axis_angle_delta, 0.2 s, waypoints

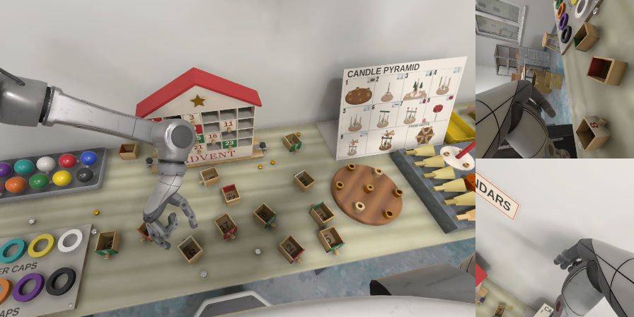R 579 -326 580, 0 0 -100, 100 0 0, 104, tips 9 -10 133, 25 112 135, 7 113 135, -11 113 131. L 341 89 107, -53 -34 -78, 53 -85 1, 37, tips 13 -14 134, 16 -88 135, 7 -47 80, -11 -43 71. Base. Camera 129 -15 658, 59 -11 -80, -18 -98 0

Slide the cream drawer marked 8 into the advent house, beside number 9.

right position: 0.0 0.0 0.0
left position: 0.0 0.0 -0.3; rotation: 0.10 -0.99 -0.09 0.1; gripper: 3.8; thumb: -0.1 0.0 0.0; index: 0.0 0.0 0.0; middle: 0.0 0.0 -0.1; ring: 0.0 0.0 -0.1
base: 0.0 0.0 0.0
